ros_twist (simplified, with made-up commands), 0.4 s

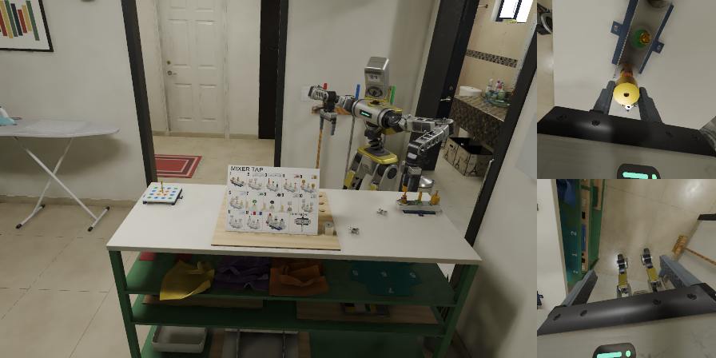R 405 7 262, 0 0 -100, 0 -100 0, 110. L 295 592 135, 0 0 -100, 32 95 0, 40. Base. Camera 1625 1700 927, -40 -81 -44, -90 43 3

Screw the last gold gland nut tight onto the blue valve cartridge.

right_twist: {linear: {x: 0.000, y: 0.000, z: 0.000}, angular: {x: 0.00, y: 0.00, z: 0.00}}
right_gripper: {position: 0.110}
left_twist: {linear: {x: 0.001, y: 0.001, z: -0.041}, angular: {x: 0.00, y: 0.00, z: 0.00}}
left_gripper: {position: 0.030}
cmd_vel: {linear: {x: 0.000, y: 0.000}, angular: {z: 0.000}}
